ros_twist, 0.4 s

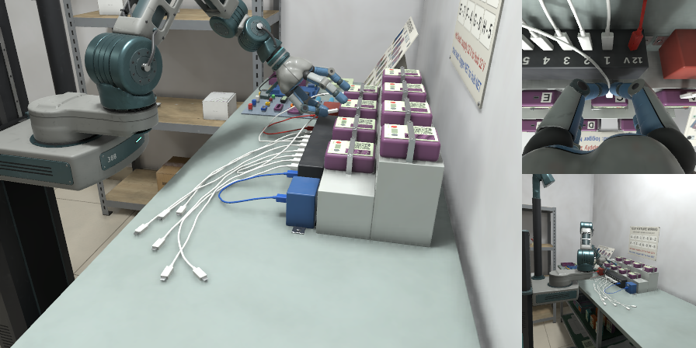R 582 349 915, 73 3 -69, 45 72 52, 78, tips 0 -14 158, 14 0 159, 0 83 157, -88 0 157. Base. Camera 743 -795 1276, -26 86 -44, 96 28 -1

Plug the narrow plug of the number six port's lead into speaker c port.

twist: {linear: {x: 0.002, y: 0.003, z: 0.003}, angular: {x: -0.01, y: 0.11, z: 0.00}}
gripper: {position: 0.063}
thumb: {thumb_x: 0.000, thumb_y: 0.000, thumb_z: -0.003}
index: {index_x: 0.000, index_y: 0.000, index_z: 0.000}
middle: {middle_x: 0.000, middle_y: 0.000, middle_z: 0.000}
ring: {ring_x: 0.000, ring_y: 0.000, ring_z: 0.000}
cmd_vel: {linear: {x: 0.000, y: 0.000}, angular: {z: 0.000}}
